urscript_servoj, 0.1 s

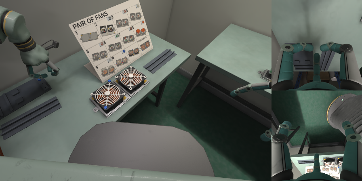R joints 110 80 -91 137 -117 125 91, 297 -355 195, 0 0 -100, -24 97 0, 142, tips 0 -82 147, 71 41 147, -71 41 147. L joints 86 68 -85 96 -127 111 -107, 466 437 101, 0 -1 -100, -16 -99 1, 21, tips 0 18 133, 16 -9 133, -16 -9 133. Torso joints 319. Base. Camera 96 6 543, 57 5 -82, 8 -100 0
servoj([1.9242, 1.4016, -1.5855, 2.3942, -2.0502, 2.1769, 1.5872]) # right
rq_move(0) # right
set_thumb([0.000, -0.082, 0.147]) # right
set_index([0.071, 0.041, 0.147]) # right
set_middle([-0.071, 0.041, 0.147]) # right
servoj([1.5008, 1.1870, -1.4880, 1.6840, -2.2178, 1.9367, -1.8624]) # left
rq_move(217) # left
set_thumb([0.000, 0.018, 0.133]) # left
set_index([0.016, -0.009, 0.133]) # left
set_middle([-0.016, -0.009, 0.133]) # left
set_torso([0.319])
set_base([0.000, 0.000, 0.0000])

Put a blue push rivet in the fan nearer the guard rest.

servoj([1.5197, 1.1995, -1.5190, 1.4353, -2.2045, 1.9107, -2.1093]) # left
rq_move(218) # left
set_middle([-0.015, -0.009, 0.133]) # left
set_base([0.000, 0.000, 0.0002])
